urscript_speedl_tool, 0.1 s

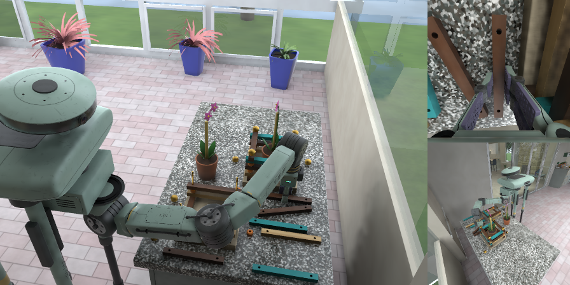R 256 944 969, 2 99 10, 19 -11 98, 19. Base. Camera 967, 0 59 81, 100 0 0

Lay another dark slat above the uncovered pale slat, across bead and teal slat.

speedl(in_tool([-0.001, 0.009, -0.092, 0.00, 0.00, 0.00]), a=5)
rq_move(255)
set_base([0.000, 0.000, 0.00])
